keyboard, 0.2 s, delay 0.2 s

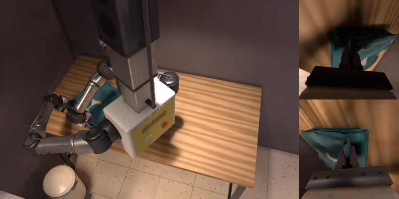R -458 1351 889, 29 87 40, -51 49 -70, 8. L -624 1352 1011, 29 87 40, 52 -49 70, 7. Base. Camera 1450, -5 79 61, 100 6 0

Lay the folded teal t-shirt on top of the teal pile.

R> a2 f1 s2 k1 x2 L> a3 f1 s3 x3
